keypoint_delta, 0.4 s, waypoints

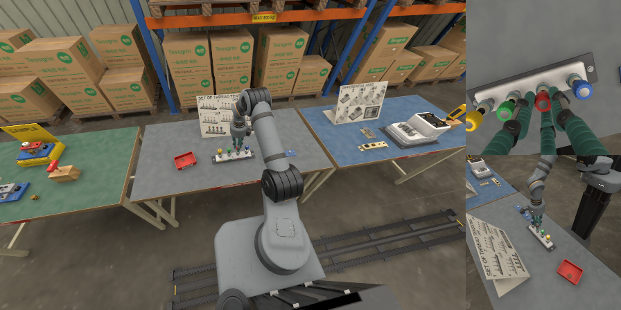R 34 778 654, 0 100 0, 81 0 59, 26. Camera 879, 0 80 61, 100 0 0

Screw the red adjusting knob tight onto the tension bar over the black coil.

R501500500501500509499500491
